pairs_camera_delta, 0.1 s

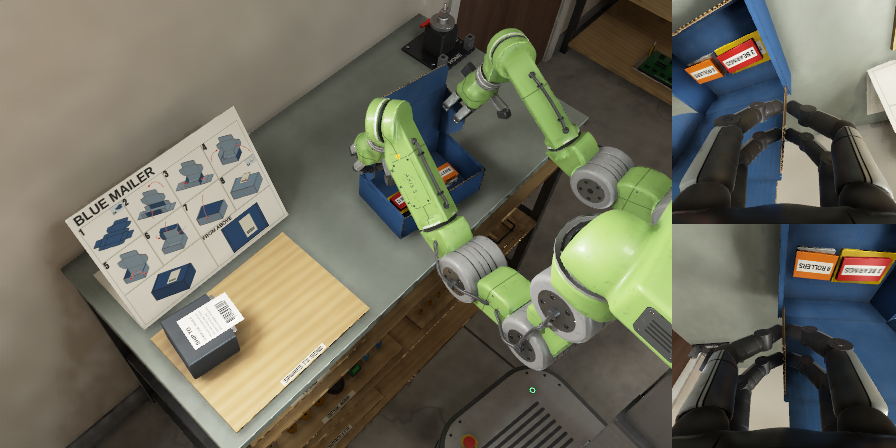R 279 -261 1554, -25 28 93, -75 55 -36, 0, tips 18 -6 143, 18 7 143, -18 6 143, -18 -7 144. L 79 -138 1475, -7 19 98, -97 22 -11, 1, tips 18 9 144, 18 -8 144, -18 -9 144, -18 8 144. Base. Camera 1338, 0 -55 -83

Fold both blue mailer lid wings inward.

R: position x=+0 y=+0 z=+1 rotation rx=-0.1 ry=+0.0 rz=+0.0 thumb thumb_x=+0 thumb_y=+15 thumb_z=-8 index index_x=+0 index_y=-22 index_z=-13 middle middle_x=+0 middle_y=-25 middle_z=-15 ring ring_x=+0 ring_y=+24 ring_z=-14 | L: position x=-12 y=+30 z=+1 rotation rx=+5.5 ry=+12.9 rz=+11.2 grip=+4 thumb thumb_x=+0 thumb_y=+4 thumb_z=+2 index index_x=+0 index_y=-4 index_z=+2 middle middle_x=+0 middle_y=-4 middle_z=+2 ring ring_x=+0 ring_y=+4 ring_z=+2 | base forward=+0 left=+0 turn_left=+0.0
